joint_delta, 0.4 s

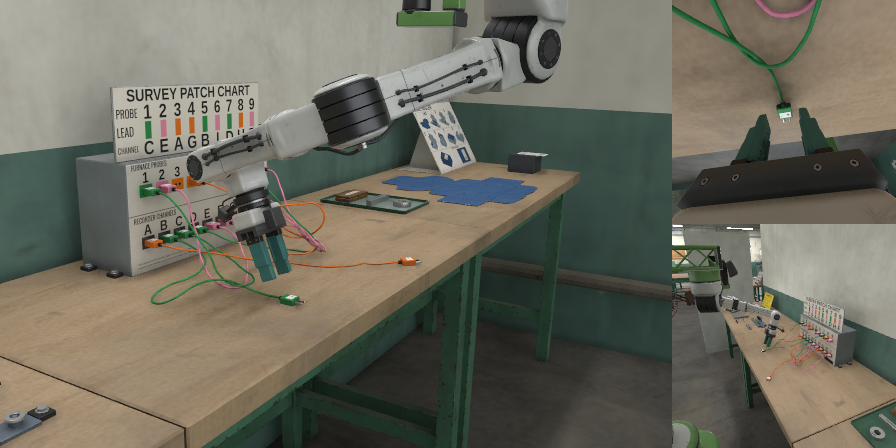R joints -71 76 107 81 -84 -92 165, 693 223 58, -37 -1 -93, 4 -100 0, 42. Torso joints 531. Base. Camera -16 1195 449, 50 -83 -24, -86 -52 2

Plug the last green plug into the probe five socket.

R475479523521527519499500 B500500500
